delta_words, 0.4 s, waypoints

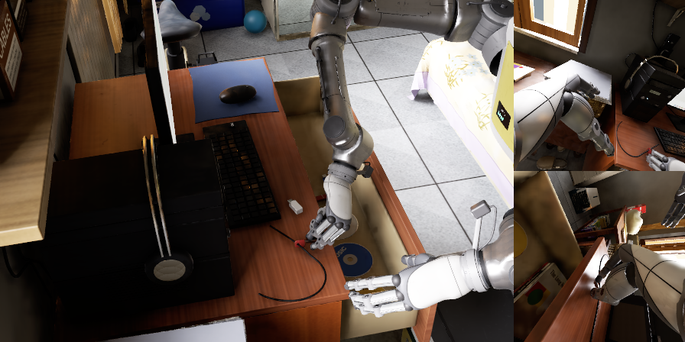R 65 1035 964, -64 76 -13, 21 0 -98, 5, tips 16 35 134, 17 65 136, 7 47 80, -11 43 71. L 159 831 693, -49 60 64, 80 3 59, 104, tips 9 10 133, 25 -112 135, 6 -113 135, -11 -113 131. Camera 1852, -4 65 76, 100 6 0

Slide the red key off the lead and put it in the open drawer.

R down 2 tipaway 0 close 4t501507500i502491500m500500500r500499500 L away 1
